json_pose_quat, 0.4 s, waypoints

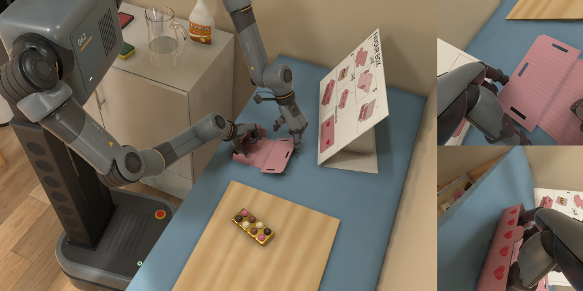R 512 154 6, 49 -7 -87, 28 96 8, 28, tips 17 16 108, 27 77 109, 6 44 75, -13 40 66. L 621 206 34, -8 6 -100, -83 55 10, 62, tips 17 7 123, 28 -99 125, 6 -44 75, -13 -40 66. Base. Camera 658 -809 1136, -17 63 -76, 96 26 0
{"right": {"position": [0.512, 0.154, 0.006], "rotation": [0.258, 0.146, 0.955, 0.002], "gripper": 0.028, "thumb": [0.017, 0.016, 0.108], "index": [0.027, 0.077, 0.109], "middle": [0.006, 0.044, 0.075], "ring": [-0.013, 0.040, 0.066]}, "left": {"position": [0.621, 0.206, 0.034], "rotation": [0.023, 0.470, -0.881, -0.044], "gripper": 0.062, "thumb": [0.017, 0.007, 0.123], "index": [0.028, -0.099, 0.125], "middle": [0.006, -0.044, 0.075], "ring": [-0.013, -0.040, 0.066]}, "base": [0.000, 0.000, 0.000]}

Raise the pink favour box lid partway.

{"right": {"position": [0.512, 0.152, 0.000], "rotation": [0.259, 0.145, 0.955, -0.005], "gripper": 0.030, "thumb": [0.017, 0.015, 0.108], "index": [0.027, 0.080, 0.111]}, "left": {"position": [0.596, 0.210, 0.072], "rotation": [0.024, 0.470, -0.881, -0.044], "ring": [-0.013, -0.040, 0.067]}}
